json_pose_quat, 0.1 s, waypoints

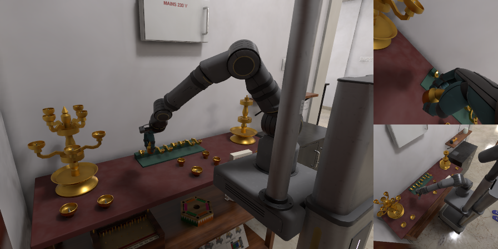R 421 319 142, 0 0 -100, 100 -4 0, 25, tips 13 20 104, 21 57 105, 5 58 105. Base. Camera -350 631 523, 80 -51 -32, -53 -85 1
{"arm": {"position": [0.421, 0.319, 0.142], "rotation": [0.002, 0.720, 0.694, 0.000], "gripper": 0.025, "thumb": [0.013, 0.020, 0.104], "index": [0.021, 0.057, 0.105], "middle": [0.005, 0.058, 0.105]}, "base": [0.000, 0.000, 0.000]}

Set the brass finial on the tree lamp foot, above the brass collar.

{"arm": {"position": [0.437, 0.279, 0.165], "rotation": [0.000, 0.742, 0.670, 0.000], "gripper": 0.010, "thumb": [0.015, 0.039, 0.099], "index": [0.019, 0.049, 0.102], "middle": [0.004, 0.049, 0.102]}, "base": [0.000, 0.000, -0.001]}
